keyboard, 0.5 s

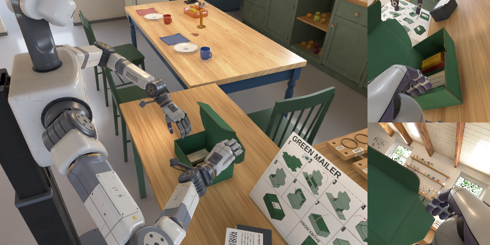R 138 726 769, 44 66 60, 48 -74 47, 60, tips 15 9 125, 21 84 126, 4 84 125, -13 84 121, -28 87 109. L -44 832 1025, 13 99 -11, -71 17 68, 60, tips 15 -10 125, 21 -85 126, 4 -84 126, -12 -85 122, -27 -87 109. Base. Camera 1700, -1 60 80, 100 2 0

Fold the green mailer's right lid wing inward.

R> d89 r4 s6 k11 j5 x1 L> middle -1 0 0
